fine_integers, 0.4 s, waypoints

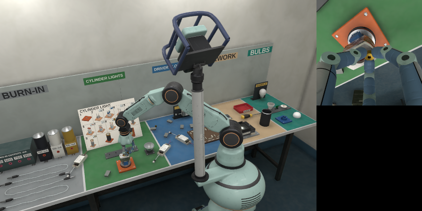R 291 519 105, 0 0 -100, -89 -45 0, 10, tips 0 -13 146, 12 6 145, -11 7 146. Base. Camera -864 642 1082, 83 -25 -49, -31 -95 -5
29136,51930,10526,-26748,16449,50,964,0,-1285,14550,1156,602,14546,-1076,651,14605,0,0,0

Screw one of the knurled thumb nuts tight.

29141,51926,10534,-16884,26509,34,0,0,-324,14097,-125,17,13846,242,-264,13808,-1,10,1
